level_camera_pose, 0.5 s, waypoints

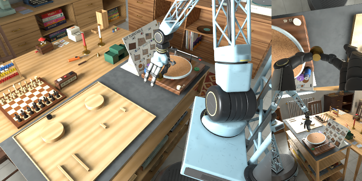R 145 751 969, 0 100 0, -75 0 -66, 19, tips 0 -23 157, 30 95 176, 0 19 160, -30 95 176. Base. Camera 1709, -1 67 74, 100 1 0
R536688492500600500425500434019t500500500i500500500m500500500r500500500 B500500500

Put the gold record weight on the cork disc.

R558680526500600500425500434004t500512494m500478488
